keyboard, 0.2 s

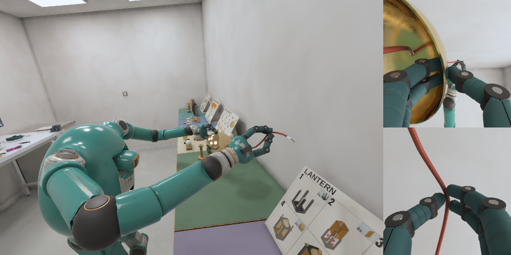R 236 221 544, 89 -25 39, -40 -83 38, 1, tips 0 -11 147, 12 7 148, -12 9 148. L 108 341 932, 65 -12 -75, -9 -99 8, 1, tips 0 7 144, 12 -11 147, -12 -11 146. Base. Camera 643, -3 30 95, 100 10 0

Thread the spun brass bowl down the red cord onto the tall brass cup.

R> a17 r24 s10 k2 e4 l4 x1 L> d4 f20 w19 k2 q5 l1 x1
